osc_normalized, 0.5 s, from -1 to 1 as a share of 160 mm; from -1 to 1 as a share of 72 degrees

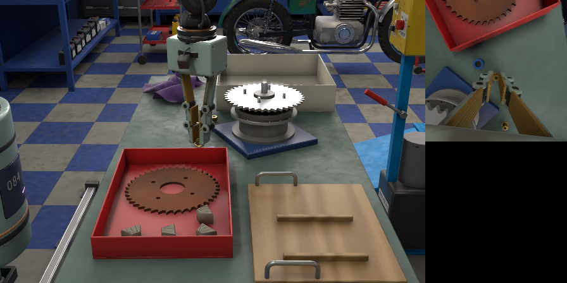R 551 155 37, 0 0 -100, -89 47 0, 16. Camera 635 -1069 561, -4 91 -41, 100 4 -1

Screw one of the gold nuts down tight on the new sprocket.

[0.112, 0.012, 0.387, -0.006, -0.003, 0.320, 0.90]
